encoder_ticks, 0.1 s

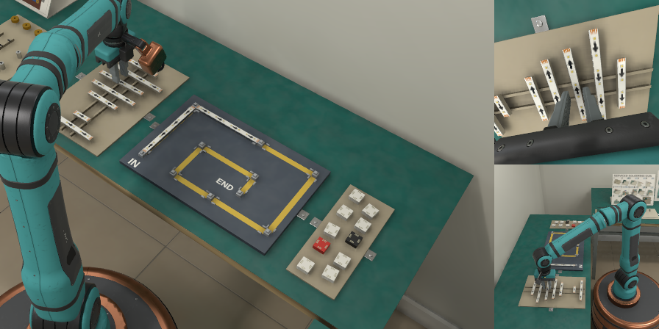R joints -14 2 109 0 68 116, 638 149 44, 0 0 -100, 98 -21 0, 23. Camera -392 -541 1179, 60 18 -78, 36 -93 7
1883,2070,3292,2049,2827,3371,23

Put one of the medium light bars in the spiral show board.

1884,2071,3295,2049,2822,3371,23
